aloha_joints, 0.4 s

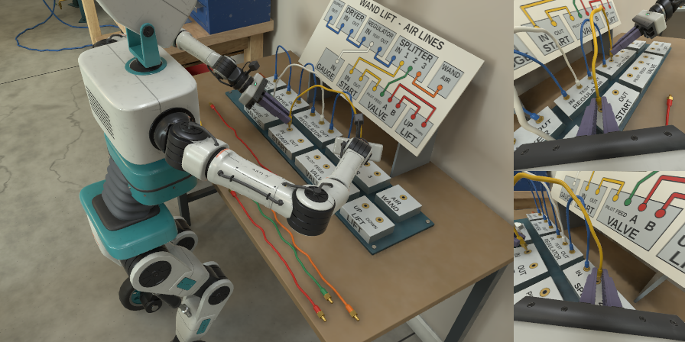R joints 74 67 -86 98 -80 24 -22, 609 -247 889, 64 53 -55, 64 -77 0, 12. L joints 81 43 -97 117 -139 36 47, 514 -5 887, 52 -62 -58, -77 -64 0, 12. Torso joints 304. Base. Camera -276 -1005 1783, 42 62 -67, 83 -55 0
[1.410, 0.749, -1.692, 2.044, -2.426, 0.621, 0.816, 0.09, 1.284, 1.177, -1.509, 1.709, -1.389, 0.427, -0.376, 0.09, 0.304, 0.000, 0.000, 0.000]

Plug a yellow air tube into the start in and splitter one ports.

[1.371, 0.737, -1.699, 2.022, -2.467, 0.614, 0.820, 0.00, 1.279, 1.162, -1.554, 1.692, -1.386, 0.386, -0.394, 0.00, 0.305, 0.000, 0.000, 0.000]
